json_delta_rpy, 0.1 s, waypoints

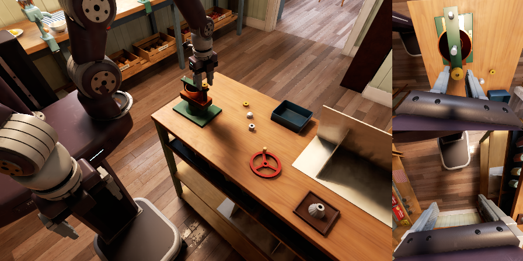R 285 -9 265, 0 0 -100, 0 100 0, 94. L 112 545 178, 0 1 -100, 30 95 0, 38. Base. Camera 579 22 693, -48 46 -75, 75 66 -7

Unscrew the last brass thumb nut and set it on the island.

{"right": {"position": {"x": -0.2, "y": -0.1, "z": 0.0}, "rotation": {"roll": 0.1, "pitch": 0.0, "yaw": 0.0}}, "left": {"position": {"x": -0.6, "y": -0.5, "z": 0.1}, "rotation": {"roll": -0.1, "pitch": 0.2, "yaw": -16.6}}, "base": {"forward": -0.1, "left": 0.1, "turn_left": 0.0}}
